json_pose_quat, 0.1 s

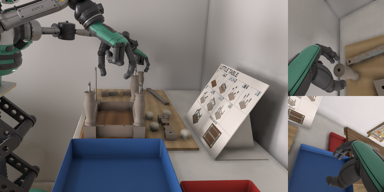R 535 -437 306, 0 -1 -100, 94 -35 0, 54, tips 15 12 125, 24 81 125, 6 81 126, -10 40 66, -21 39 60. L 691 470 144, -1 0 -100, -92 -39 1, 54, tips 15 -12 125, 23 -81 126, 6 -81 126, -10 -40 66, -22 -39 60. Base. Camera 533 -1205 459, 11 96 -27, 99 -10 4
{"right": {"position": [0.535, -0.437, 0.306], "rotation": [0.002, 0.820, 0.572, -0.003], "gripper": 0.054, "thumb": [0.015, 0.012, 0.125], "index": [0.024, 0.081, 0.125], "middle": [0.006, 0.081, 0.126], "ring": [-0.010, 0.040, 0.066], "little": [-0.021, 0.039, 0.060]}, "left": {"position": [0.691, 0.470, 0.144], "rotation": [0.004, 0.835, -0.551, -0.004], "gripper": 0.054, "thumb": [0.015, -0.012, 0.125], "index": [0.023, -0.081, 0.126], "middle": [0.006, -0.081, 0.126], "ring": [-0.010, -0.040, 0.066], "little": [-0.022, -0.039, 0.060]}, "base": [0.000, 0.000, 0.000]}

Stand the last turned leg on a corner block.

{"right": {"position": [0.535, -0.437, 0.307], "middle": [0.005, 0.081, 0.125]}, "left": {"position": [0.693, 0.469, 0.126], "rotation": [0.003, 0.835, -0.551, -0.004], "middle": [0.005, -0.082, 0.126], "little": [-0.021, -0.039, 0.060]}}
